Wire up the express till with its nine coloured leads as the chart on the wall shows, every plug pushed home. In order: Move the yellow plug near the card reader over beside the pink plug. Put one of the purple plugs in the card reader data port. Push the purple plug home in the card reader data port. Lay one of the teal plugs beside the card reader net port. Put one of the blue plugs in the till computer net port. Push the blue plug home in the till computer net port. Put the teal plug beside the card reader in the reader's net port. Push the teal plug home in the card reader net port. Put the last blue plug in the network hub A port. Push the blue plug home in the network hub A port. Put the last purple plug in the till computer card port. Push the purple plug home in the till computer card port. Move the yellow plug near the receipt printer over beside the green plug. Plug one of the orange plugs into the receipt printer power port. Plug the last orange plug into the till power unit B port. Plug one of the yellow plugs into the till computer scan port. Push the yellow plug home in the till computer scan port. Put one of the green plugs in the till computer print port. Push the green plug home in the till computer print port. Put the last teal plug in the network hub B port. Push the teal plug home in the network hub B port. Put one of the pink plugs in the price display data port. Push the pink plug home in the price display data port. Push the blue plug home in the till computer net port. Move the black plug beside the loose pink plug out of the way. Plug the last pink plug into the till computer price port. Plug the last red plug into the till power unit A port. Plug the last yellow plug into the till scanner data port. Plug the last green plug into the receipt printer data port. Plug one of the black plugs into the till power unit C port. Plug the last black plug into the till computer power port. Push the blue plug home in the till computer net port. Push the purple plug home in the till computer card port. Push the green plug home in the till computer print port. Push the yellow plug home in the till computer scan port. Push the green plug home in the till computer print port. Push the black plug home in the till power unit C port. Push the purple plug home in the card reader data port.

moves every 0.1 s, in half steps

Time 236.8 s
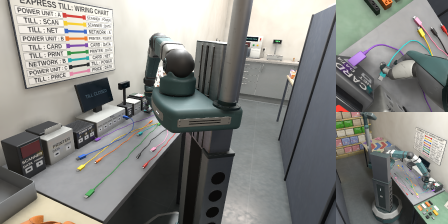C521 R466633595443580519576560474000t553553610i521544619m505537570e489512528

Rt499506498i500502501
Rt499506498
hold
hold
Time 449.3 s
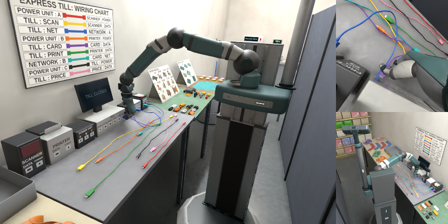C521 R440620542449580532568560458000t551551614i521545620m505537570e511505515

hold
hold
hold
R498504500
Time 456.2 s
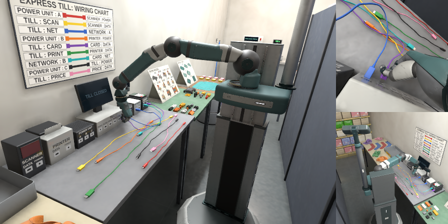C521 R438625534459585533571552452000t548548614i519548621m505537570e508515510

R496512493
hold
hold
hold
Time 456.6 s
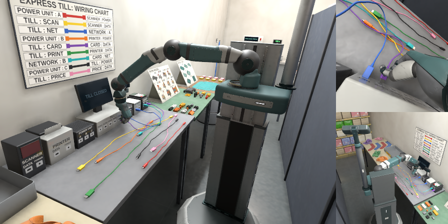C521 R438626533461586533572551452000t548548614i519548621m505537570e508518510

Rt496502501i501495497
Rt495503501i501494497
Rt494504500i500493496
Ri500492495
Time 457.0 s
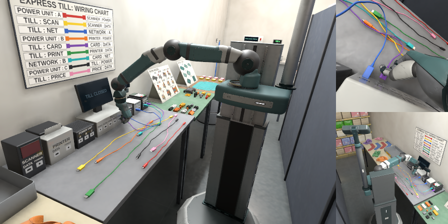C521 R438626533461586533572551452000t549549614i520546620m505537570e508518510

hold
Ri500492496
hold
hold
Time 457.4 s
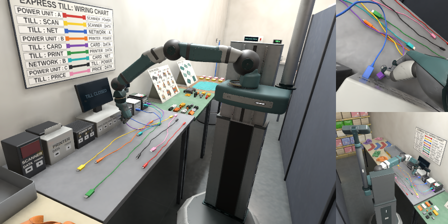C521 R438626534461586533572551452000t543551615i520538616m505537570e508518510

hold
hold
hold
hold
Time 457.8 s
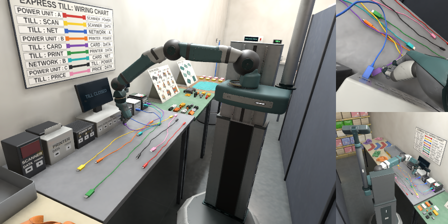C521 R438626533461586533572551452000t542552614i520538616m505537570e508518510

hold
hold
R511494495
R518490491500504500500
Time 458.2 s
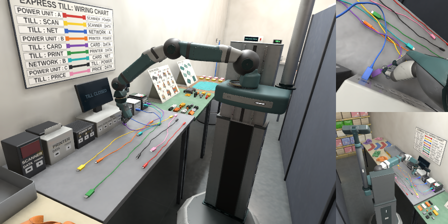C521 R439626533461586533571551452000t542552614i520538616m505537570e508517510

R512488489502512501500
R501488487503520503500
R489488488506530507500
R484488487506538509500
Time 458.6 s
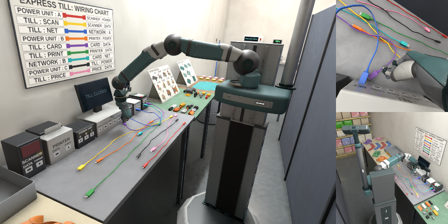C521 R439623531465584542560555441000t542552614i520538616m505537570e508512508

R482486486504540509500
R482484486504540509500
R483486488502536508500
R485488491501530506500
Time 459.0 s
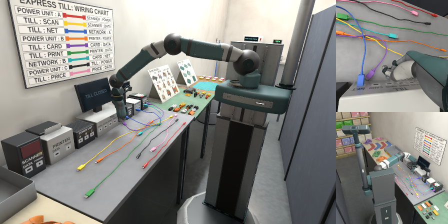C521 R435620528473580553538559429000t542552614i520538616m505537570e508511506

R493494496501518504500
hold
hold
Rt495501502i502504502
Rt506501501i502507504
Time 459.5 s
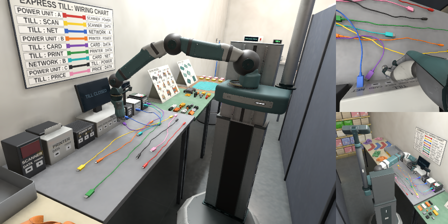C521 R435620528475580555533560427000t541552615i520538616m505537570e508511505

hold
Rt507500499i500505502
Rt505500498i499502500
Rt505500498i499501500
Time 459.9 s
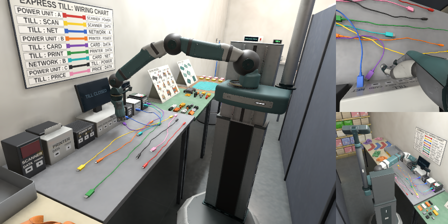C521 R435620528475580555533560427000t547553615i521545619m505537570e508511505

Rt505500498
Rt504500499
hold
hold
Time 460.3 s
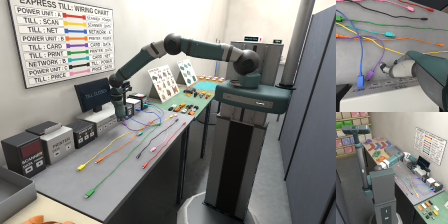C521 R435620528475580555533560427000t553553613i521545619m505537570e508511505

R502512516
R506524532500498500500
R508530539
R505530536
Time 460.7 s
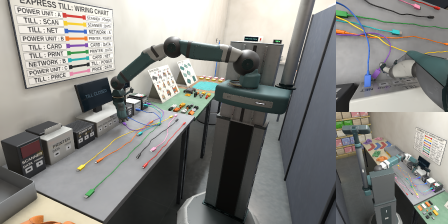C521 R436624534475580554534560428000t554553613i521545619m505537570e508515508

R502530524
R503530512
R501528506
R500526502
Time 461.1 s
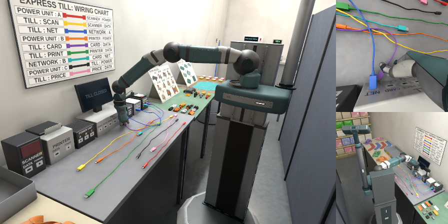C521 R436631537475580554534560428000t554553613i521545619m505537570e507521510

R499520496
R496512491
R492504485
R493502481
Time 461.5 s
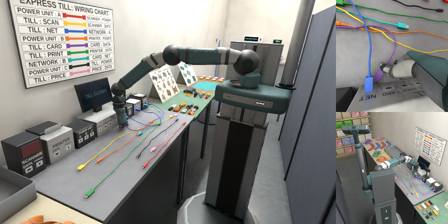C521 R435633535475580554534560428000t554553613i521545619m505537570e507524510

R490500478t499500499
R490500478t499500498
R492496484t499499498
R495490489t500501500
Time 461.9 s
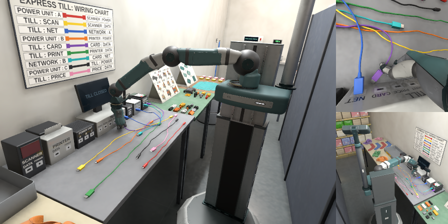C521 R434633531475580554534560428000t553553612i521545619m505537570e507525507

R499476494
R501466496
R503460489500496500500t501500501
R507460480500490500500
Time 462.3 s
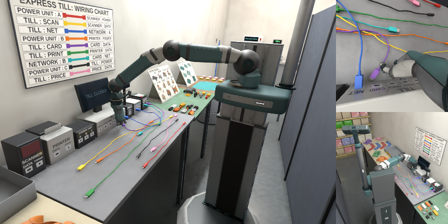C521 R434625529473580554535560428000t554553613i521545619m505537570e507519506

R508462475500488500500
R509466477500490500500
R507478486500494500500
hold
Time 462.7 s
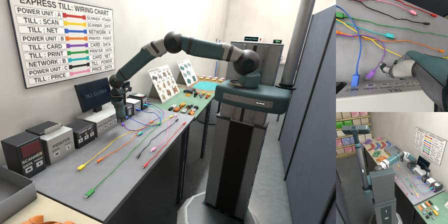C521 R435619525469580552540560431000t554553613i521545619m505537570e508509504

hold
hold
R496512517500502500500
R494524532500506502500
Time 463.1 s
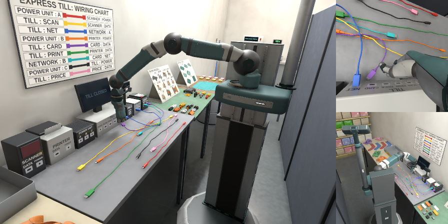C521 R435621527470580552539560431000t554553613i521545619m505537570e507511505

R493534545501508504500
R491536548501508504500
R493534539500506502500
R496532526500504502500
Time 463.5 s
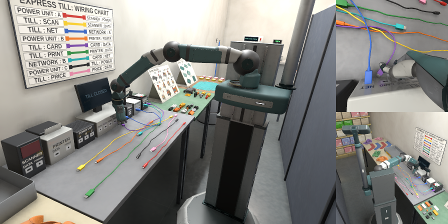C521 R433629536472579554534561429000t554553613i521545619m505537570e507520509

R497530513500502502500
R499526504
R500514500
hold
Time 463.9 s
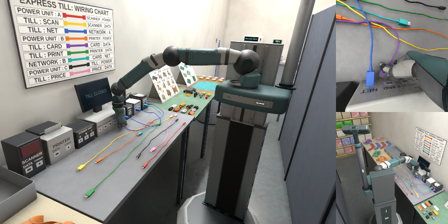C521 R433633537471579555533562429000t554552613i521545619m505537570e507525510

Rt499501498
Rt500498498i499500500
Rt500496501
R502502501t501495501
R505502503t500502499
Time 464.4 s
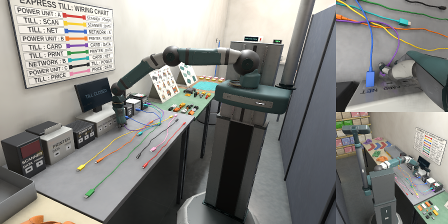C521 R433633537471579555533562429000t554549613i520545619m505537570e507525510

Ri501500500
Rt499506498
Rt499505498i501501501
Rt499506498
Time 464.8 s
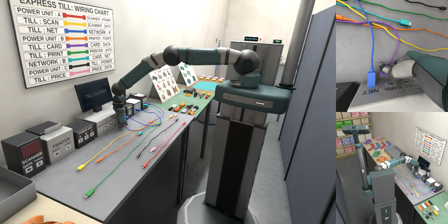C521 R434633538471579555533562429000t554552612i521545620m505537570e507525510

Rt499505498
Rt490503502i500499500
Rt491501503i499499499
Rt491499503i499498498
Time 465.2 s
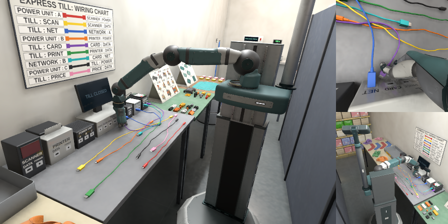C521 R434633538471579555534561429000t551553612i521545620m505537570e507525510

Rt494497503i499500499
Rt496495503
Rt497494503i501502501
Ri501502501
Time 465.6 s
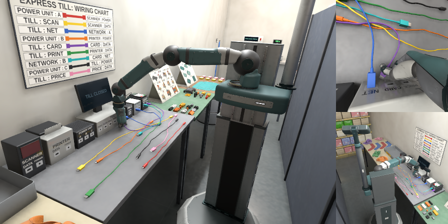C521 R434633537472579555534561429000t550551613i520545619m505537570e507525510

Ri501503502
Rt497499501i501502502
Rt496503500i501501501
Rt496506499
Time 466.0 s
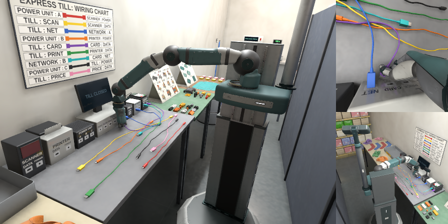C521 R434633537471579555533562429000t550548614i521545620m505537570e507525510

Rt496508498
hold
R500500500
R503492495
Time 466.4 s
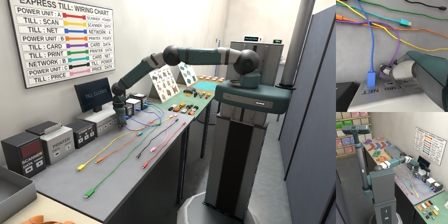C521 R434633538471579555533562429000t551551613i521546620m505537570e507525510

R506480492
R505472495
R501472498
R500482498
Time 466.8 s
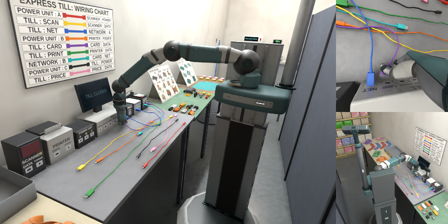C521 R434628536471579555533562429000t551552613i521547621m505537570e507519510

hold
R502500500
hold
hold
R503496497500488500500
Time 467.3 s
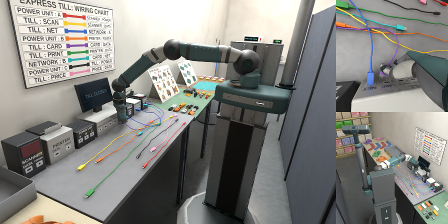C521 R435627536471579555533562429000t551552613i521547621m505537570e508518510

R509492494500474498500
R513488493500466498500
R513488493500464498500
R507490494500464498500
